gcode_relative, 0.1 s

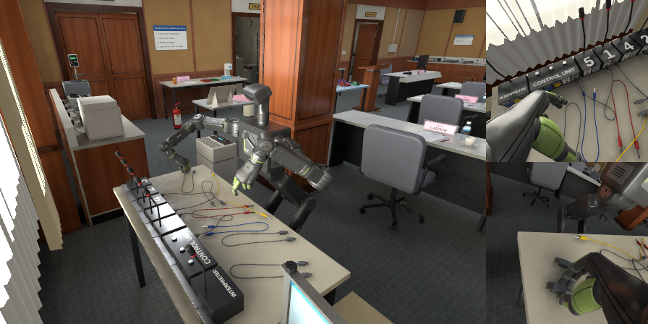R 336 -440 817, -12 -13 -99, -73 68 0, 10, tips 15 33 125, 24 59 126, 6 58 125, -10 41 65, -21 39 59. L 380 343 1078, -33 -36 -87, -93 -1 36, 96, tips 15 12 123, 23 -106 124, 6 -106 125, -10 -40 66, -21 -39 60. Base. Camera 978 1203 1642, -51 -76 -40, -83 56 0

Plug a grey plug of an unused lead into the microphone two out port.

T1 G91 G1 X0.0 Y0.0 Z0.0 A0.0 B0.0 C0.0 S0.0
